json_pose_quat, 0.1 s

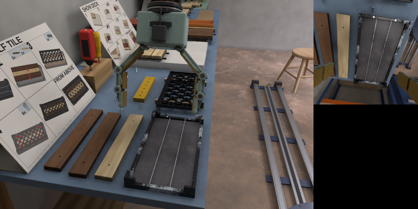R 692 173 82, -1 40 -92, -100 -1 0, 176. Camera 563 777 452, 18 -85 -50, -98 -21 -1
{"arm": {"position": [0.692, 0.173, 0.082], "rotation": [0.143, -0.695, 0.689, 0.147], "gripper": 0.176}}

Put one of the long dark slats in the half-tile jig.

{"arm": {"position": [0.706, 0.174, 0.080], "rotation": [0.149, -0.694, 0.688, 0.149], "gripper": 0.158}}
